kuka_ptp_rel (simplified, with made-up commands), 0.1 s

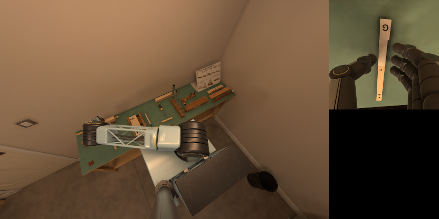R joints -58 94 -32 59 50 42 110, 642 502 47, -1 -5 -100, -5 -100 6, 31, tips 0 -28 176, 30 26 178, 0 26 178, -30 26 178. Torso joints 893. Base. Camera 0 172 1228, 45 -24 -86, -47 -88 0

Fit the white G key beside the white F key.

PTP_REL {A1 0.04, A2 0.41, A3 -0.10, A4 -0.51, A5 0.07, A6 0.13, A7 0.69}
GRIP(31.6)
